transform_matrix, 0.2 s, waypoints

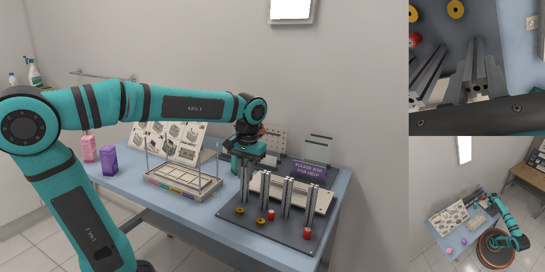R 363 -232 928, 0 0 -100, 20 98 0, 22. Base. Camera -402 -427 1377, 85 37 -37, 40 -92 -1
matrix: -0.980 0.197 0.001 0.363 0.197 0.980 0.002 -0.232 -0.001 0.002 -1.000 0.928; gripper: 0.022
base: 0.000 0.000 0.000

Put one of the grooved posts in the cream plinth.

matrix: -0.981 0.194 0.002 0.363 0.194 0.981 0.003 -0.232 -0.002 0.003 -1.000 0.943; gripper: 0.000
base: 0.001 0.001 0.000
